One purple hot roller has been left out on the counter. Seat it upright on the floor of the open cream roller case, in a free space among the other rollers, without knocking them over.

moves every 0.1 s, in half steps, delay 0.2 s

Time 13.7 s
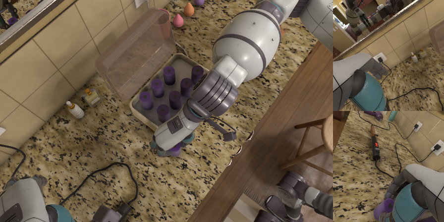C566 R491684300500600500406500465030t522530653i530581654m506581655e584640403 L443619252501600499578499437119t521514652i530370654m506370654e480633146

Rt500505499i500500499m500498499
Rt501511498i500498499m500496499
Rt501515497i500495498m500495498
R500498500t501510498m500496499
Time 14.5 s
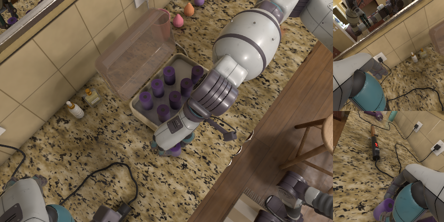C566 R491682300500600500406500465028t522532653i530580654m505580654e584638402 L443619253501600499578499437119t521514652i530370654m506370654e480633146

R501398512501510502500e506434495
R501404527500514500500e514442499
R504420558500516500500
R507446585502518499500
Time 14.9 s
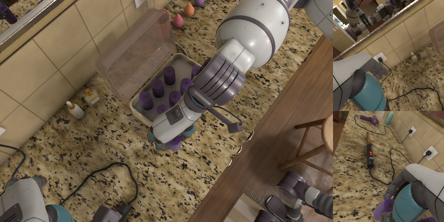C566 R492663302499600500405499469028t522531653i530580655m505580654e586625402 L443619252501600499578499437119t521514652i530370654m506370654e480633146

R509468604500522500500
R509482610500524500500
R509492610500524500500e569498528
R510496608502524499500
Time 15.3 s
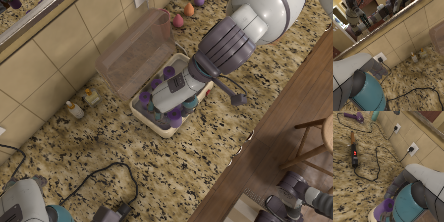C566 R493653319499600500401499483028t522532653i530580655m505580654e599623408 L443619252501600499578499437119t521514652i530370654m506370654e480633146

R510498608502524499500
R510500608502522499500
R509502610502520499500
R509504607500520500500
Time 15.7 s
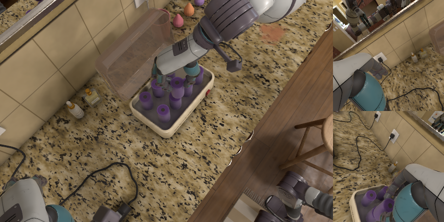C566 R495652342500600500400500500028t522532653i530580655m505580654e612624412 L443619252501600499578499437119t521514652i530370654m506370654e480632146

R509506594500516500500e550506512
R508506580503512500500t501507499
R505504559503508500500
R502502542
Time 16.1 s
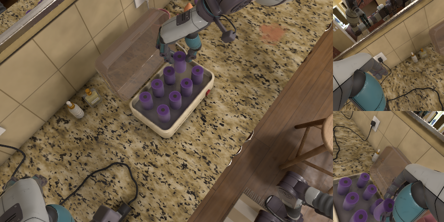C566 R497653363500600499401500512028t522531653i530580655m505580654e622626415 L443619253501600499578499437119t521514652i530370654m506370654e480633146

R500502520
hold
hold
R500500500
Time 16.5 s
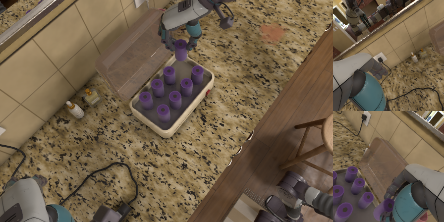C566 R498653370500600500401500515028t522531653i530580655m505580654e625627416 L443619253501600499578499437119t521514652i530370654m506370654e480633146

R500502500
R501516502
R501532502500502500500
R501550502
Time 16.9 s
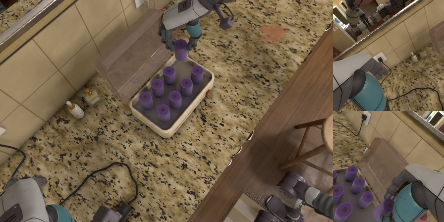C566 R498654370500600500401500515028t522531653i530580655m505580654e625628416 L443619252501600499578499437119t521514652i530370654m506370654e480633146

R501562502
R500564503
R500554500e507520502
R499540498e507512502
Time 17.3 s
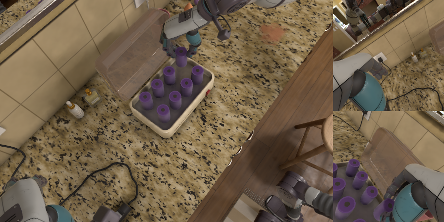C566 R498666371500600500401500516028t522531653i530580655m505580654e626634416 L443619252501600499578499437119t521514652i530370654m506370654e480633146

R500528497
R500522500
R500514500
hold
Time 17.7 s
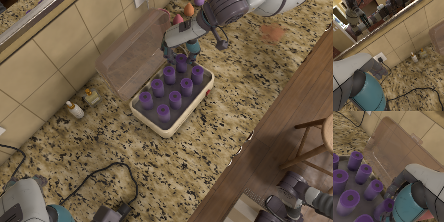C566 R498673371500600501401500516028t522531653i530580655m505579654e627636417 L443619252501600499578499437119t521514652i530370654m506370654e480632146

Rt501509498i500494498
Rt501510498m501497499
R500506500499500498500t501511498i499493498
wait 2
R500500500
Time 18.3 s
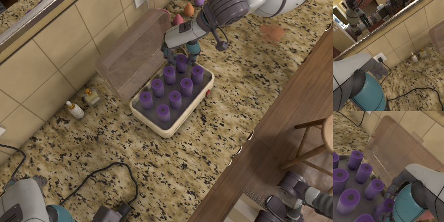C566 R498673371500600500401500516027t522532653i530580654m506579654e627636417 L443619252501600499578499437119t521514652i530370654m506370654e480632146

hold
hold
hold
R500500500
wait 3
Rt501510498
R500504500t500505499i500497499m500498499
R500506500500502500500t500499500i500501500m500501500
R500506500
Ri500501500m500501500
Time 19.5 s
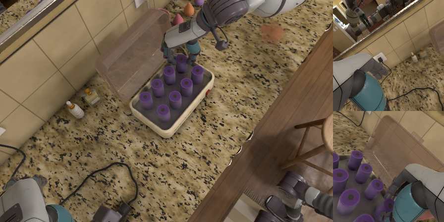C566 R498673371500600500401500516029t522531653i529580654m506580654e627636417 L443619252501600499578499437119t521514652i530370654m506370654e480632146

Rt500499500i500501500m500501500
Rt500498500i500502500m500502500
Rt500495500i500506500m500506500
R500498500t500496500i500506500m500507500
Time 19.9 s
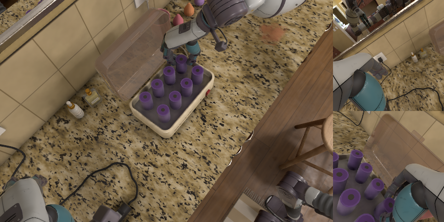C566 R498674371500600500401500517032t521529653i529582654m506581654e627636417 L443619253501600499578499437119t521514652i530370654m506370654e480632146

R500486500t500499500
R500468500
R500446500
R505430496
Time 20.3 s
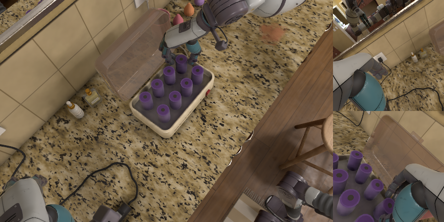C566 R498671371500600500401500517041t521527653i529588654m506588654e626635417 L443619253501600499578499437119t521514652i530370654m506370654e480632146

R516418485
R532416473e510456497
R542428465e516460498
R544446466e522468499
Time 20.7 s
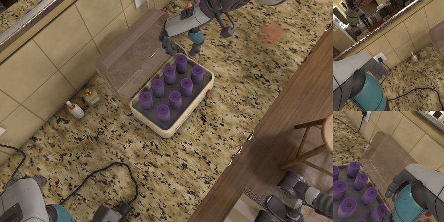C566 R501655368500600500401500517041t521527653i529588654m506588654e627628416 L443619253501600499578499437119t521514652i530370654m506370654e480633146

R536466472
R525480480
R513490490
hold
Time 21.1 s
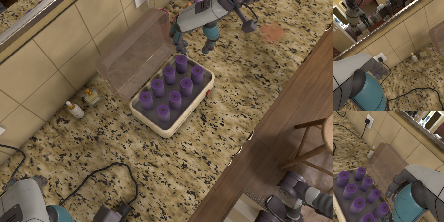C566 R509647362500600500401499517041t521527653i529588654m506588654e630623416 L443619252501600499578499437119t521514652i530370654m506370654e480633146

hold
hold
hold
hold
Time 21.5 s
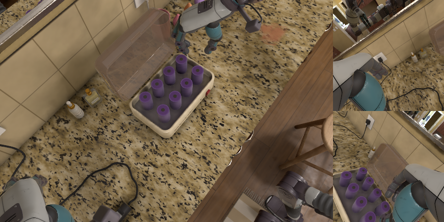C566 R510646361500600500401500517041t521527653i529588654m506588654e630623416 L443619253501600499578499437119t521514652i530370654m506370654e480633146

hold
hold
hold
hold
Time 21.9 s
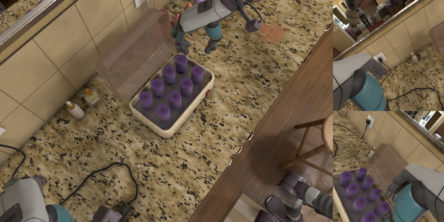C566 R510646361500600500401500517041t521527653i529588654m506588654e630623416 L443619253501600499578499437119t521514652i530370654m506370654e480633146

hold
hold
hold
hold
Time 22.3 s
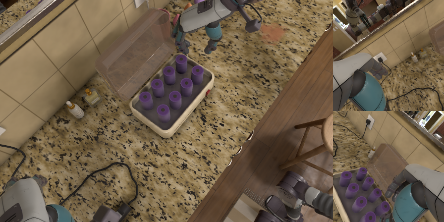C566 R510646361500600500401500517041t521527653i529588654m506588654e630623416 L443619253501600499578499437119t521514652i530370654m506370654e480633146

done
